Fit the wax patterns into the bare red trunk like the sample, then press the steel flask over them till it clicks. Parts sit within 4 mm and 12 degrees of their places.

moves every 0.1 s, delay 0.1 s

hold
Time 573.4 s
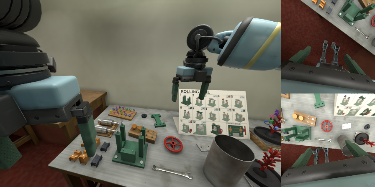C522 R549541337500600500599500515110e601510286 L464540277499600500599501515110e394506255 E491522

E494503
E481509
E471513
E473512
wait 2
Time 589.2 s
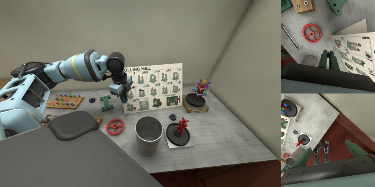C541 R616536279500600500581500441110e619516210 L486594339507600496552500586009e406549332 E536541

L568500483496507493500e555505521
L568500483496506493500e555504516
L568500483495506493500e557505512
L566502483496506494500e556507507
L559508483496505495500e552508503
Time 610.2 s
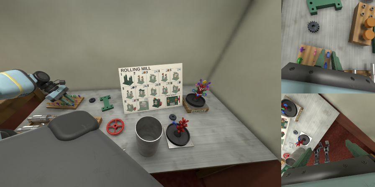C541 R616536279500600500581500441110e619516210 L383621360545589496492500400021e366546290 E536541

hold
L500501500
L500500500500500500487
hold
hold
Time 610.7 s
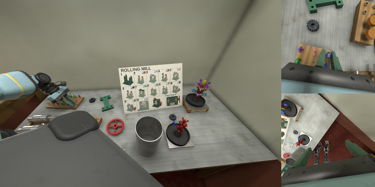C541 R616536279500600500581500441110e619516210 L383623360545589496492500400011e367546291 E536541

hold
hold
L500500500500500500497
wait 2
L500493500
L500484500
L500473499
L501463499
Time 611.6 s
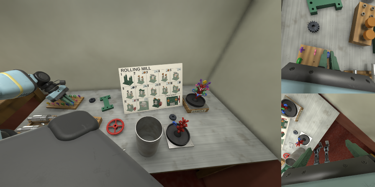C541 R616536279500600500581500441110e619516210 L383619360545589496492500400009e366545290 E536541

L507452497500501500500e495497486
L517447493500502501500
L533453488500503503500
L548465482500505505500
L557478479500506506500
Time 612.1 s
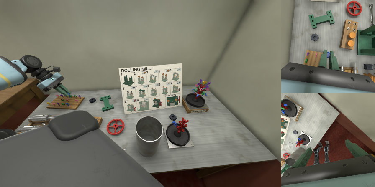C541 R617537279500600500581500441110e619516210 L391596358542590496490500401009e364543283 E536541

L561488478500506506500
L563493478501506506500e503499508
L563494478501507506500e506503517
L563493478501507505500
L563492479501506505500
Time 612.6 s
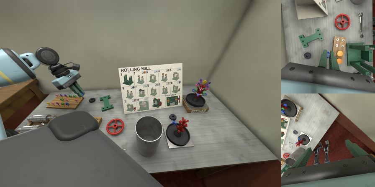C541 R616536279500600500581500441110e619516210 L423588346530595493479500402009e364540285 E536541

L562493478501506506500
L562493478501506506500
L563493478501506505500
L563493478501506506500
L562493479502506506500e553507557
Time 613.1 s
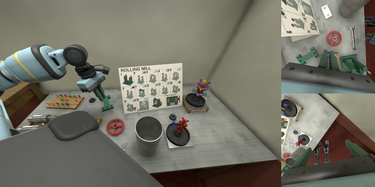C541 R616536279500600500581500441110e619516210 L460583333518598493466500406009e382544314 E536541

L562492479502507505500e563503553
L562492479502507505500e573501548
L563493478502506506500e580498541
L563492478503506506500
L563493478503506505500
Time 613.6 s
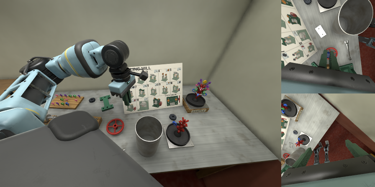C541 R616536279500600500581500441110e619516210 L490580323507600496457500410009e412544335 E536541

L563495478503507505500e581482511
L563494479503507505500e578476502
L563496478503506505500e575472493
L563499478503506505500e574476485
L563501479504507504500e571484479
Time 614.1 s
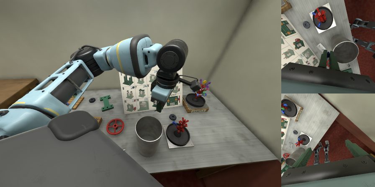C541 R616536279500600500581500441110e619516210 L524577312496600501447499416009e455535340 E536541

L563507479504507504500e568495474
L560516480504506504500e563503470
L555527482503505504500e557512468
L542541488502505503500e542519474
L528550495502504501500
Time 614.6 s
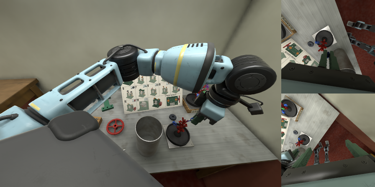C541 R616536279500600500581500441110e619516210 L558585301487599510437499422009e495535322 E536541

L511546503501502500500
L498538508500501500500
L492526510
L493515507
L496506504
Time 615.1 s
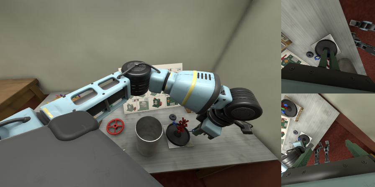C541 R616536279500600500581500441110e619516210 L561605303486598512435500424009e496544322 E536541

hold
hold
hold
L500501501502500502500
L500503501505501505500
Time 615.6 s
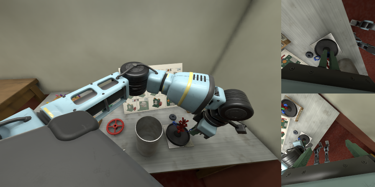C541 R616536279500600500581500441110e619516210 L560606303486598512435500424009e495545323 E536541

L500504501506501505500
L499504501
L498503502
L497504503
L497503502
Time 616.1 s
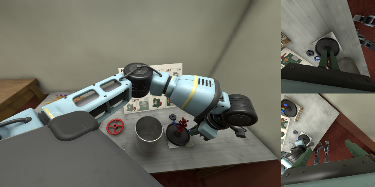C541 R616536279500600500581500441110e619516210 L559608304481597518434501425009e498545321 E536541

L498503501
L499502501
L499502501
L499502502
L498503502
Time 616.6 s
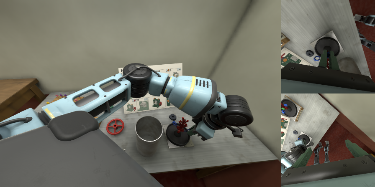C541 R616536279500600500581500441110e619516210 L559609305481597518434501425009e497545321 E536541

L497504503
L497505503
L498503502
hold
hold
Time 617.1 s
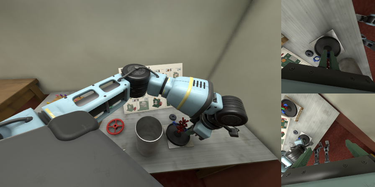C541 R616536279500600500581500441110e619516210 L557611306481597518434501425009e496546322 E536541

hold
L500500500500500500519
hold
hold
hold
L502497498e502495498
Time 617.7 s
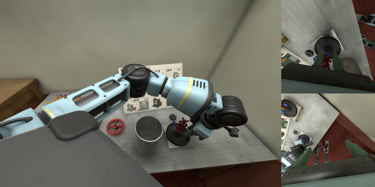C541 R616536279500600500581500441110e619516210 L557611306481597518434501425028e496546322 E536541

L505492495
L510483491
L513474487
L504463490499500499500
L485454499498498498500
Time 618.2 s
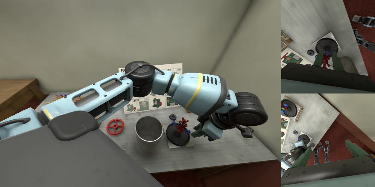C541 R617536279500600500581500441110e619516210 L562602301481597518434501425028e499543319 E536541

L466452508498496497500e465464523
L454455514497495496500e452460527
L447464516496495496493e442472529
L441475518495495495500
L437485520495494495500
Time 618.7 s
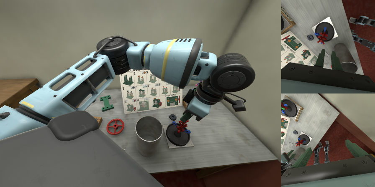C541 R616536279500600500581500441110e619516210 L537579308488599511441502420021e473526333 E536541

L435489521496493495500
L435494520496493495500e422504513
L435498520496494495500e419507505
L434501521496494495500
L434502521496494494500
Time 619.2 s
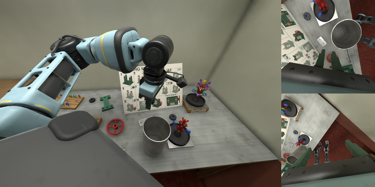C541 R616536279500600501581500441110e619516210 L503575319498600503451502413021e430530339 E536541

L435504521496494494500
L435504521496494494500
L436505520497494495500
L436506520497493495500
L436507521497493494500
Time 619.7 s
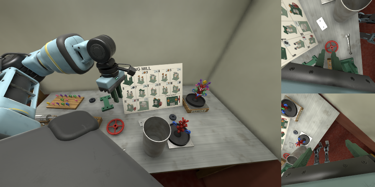C541 R617536279500600500581500441110e619516210 L469578330510599497461501408021e389541321 E536541

L436508521497494494500
L436509521498494494500e458515447
L437510521498494494500e467514450
L437510521498494493500e476514456
L437510522498494493500
